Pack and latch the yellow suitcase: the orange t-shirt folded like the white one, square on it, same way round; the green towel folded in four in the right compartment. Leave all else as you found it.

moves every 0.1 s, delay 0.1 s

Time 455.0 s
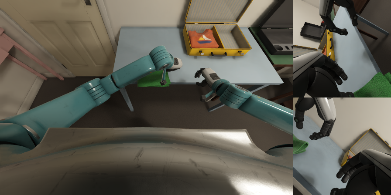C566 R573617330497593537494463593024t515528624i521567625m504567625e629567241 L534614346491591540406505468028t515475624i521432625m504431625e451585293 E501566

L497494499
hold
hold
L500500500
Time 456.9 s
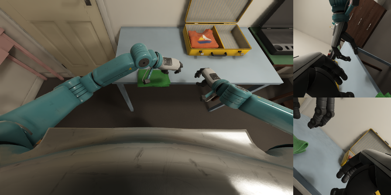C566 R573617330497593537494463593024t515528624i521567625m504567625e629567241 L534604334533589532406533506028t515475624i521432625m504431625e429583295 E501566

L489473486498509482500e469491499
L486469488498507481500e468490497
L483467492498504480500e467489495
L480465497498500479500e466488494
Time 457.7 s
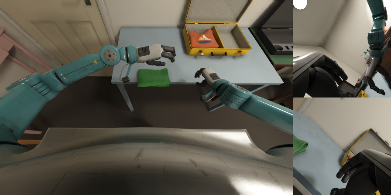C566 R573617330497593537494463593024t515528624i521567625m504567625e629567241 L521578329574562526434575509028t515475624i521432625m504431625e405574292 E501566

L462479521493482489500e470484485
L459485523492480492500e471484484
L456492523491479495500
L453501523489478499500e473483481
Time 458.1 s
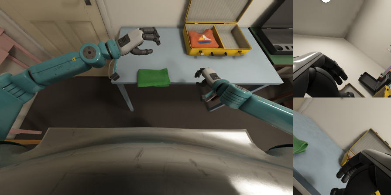C566 R573617330497593537494462592024t515528624i521567625m504567625e629567241 L506568338575552540448585487028t515475624i521432625m504431625e392567286 E501566

L452507520488478502500e476482481
L452513515487478505500e478483481
L452519510486480508500e480483481
L453523504486482510500e482483481
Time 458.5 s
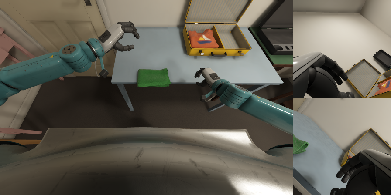C566 R573617330497593537494463592024t515528624i521567625m504567625e629567241 L485571347559562552455579457028t515475624i521432625m504431625e382560278 E501566

L455524498485484511500e484484481
L459525492485486511500e486485482
L462524488485488511500e488486483
L466523485485490510500e489488484
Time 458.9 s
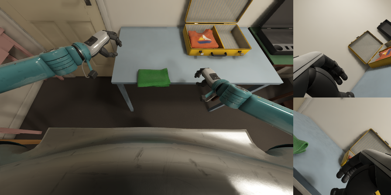C566 R573617330497593537494463592024t515528624i521567625m504567625e629567241 L464583346534581547458558430028t515475624i521432625m504431625e374553268 E501566

L470521483486492510500e491489486
L474518483487494509500e493490488
L478515483488496508500
L483512485490497506500
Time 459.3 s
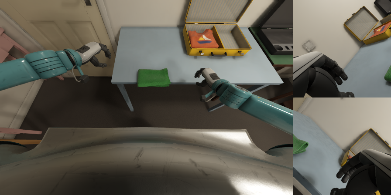C566 R573617330497593537494463593024t515528624i521567625m504567625e629567241 L452591339519592535460540417028t515475624i521432625m504431625e371549264 E501566

L487509488493498505500
L491506491495499503500
L496504495497499502500
L499501498
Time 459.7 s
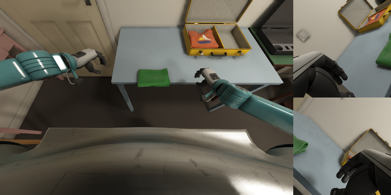C566 R573617330498593537494463593024t515528624i521567625m504567625e629567241 L446596334511596525460527412028t515475624i521432625m504431625e369547261 E501566

hold
hold
hold
R496501499501501500500t500496500i500504500m500503500
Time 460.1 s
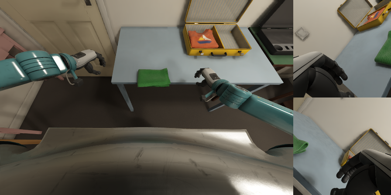C566 R573617330498593537494463593024t515528624i521567625m504567625e629567241 L445596333510597524461526412028t515475624i521432625m504431625e369547261 E501566

R491502498502502500500t500490500i500509500m500509500
R484504497502503500500t500485500i500514500m500514500
R479505497503504500500t500483500i500516500m500517500
R475506496504505500500t500482500i500517500m500517500
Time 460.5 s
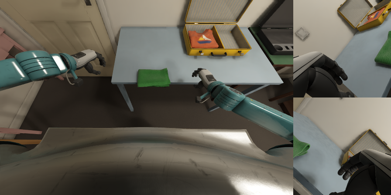C566 R568619329499592540497460592047t515516624i521578625m504578625e626572241 L445596333510597524461526412028t515475624i521432625m504431625e369547261 E501566

R472507495505506500500t500484500i500515500m500515500e473536499
R470508495506507500500i500510500m500510500e469537498
R470508496506507499500
R470509495506506499500
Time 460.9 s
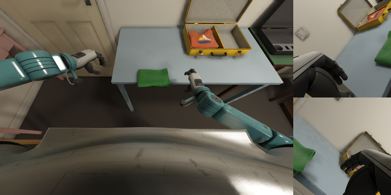C566 R557621328503588547505453588082t515498624i521596626m504596625e616587240 L445596333510597524461526412028t515475624i521432625m504431625e369547261 E501566

R470510496506506500500
R471511497506507500500
R471510498506507499500e462523498
R470511498506506499500e464519500
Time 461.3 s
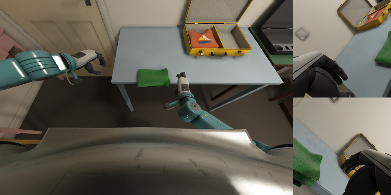C566 R545625327508584553513446583084t515497624i521596626m504596625e600600238 L445596333510597524461526412028t515475624i521432625m504431625e369547261 E501566

R471511499505505499500
R472512500505505499500
R472513500505505499500
R472514500505505499500
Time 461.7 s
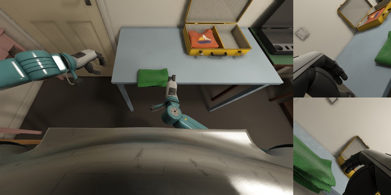C566 R533630327514579559518439577084t515497624i521596626m504596625e585607238 L445596333510597524461526412028t515475624i521432625m504431625e369547261 E501566

R472514500505505499500
R472514500506505498500
R473514501507506498500
R476513502506505499500
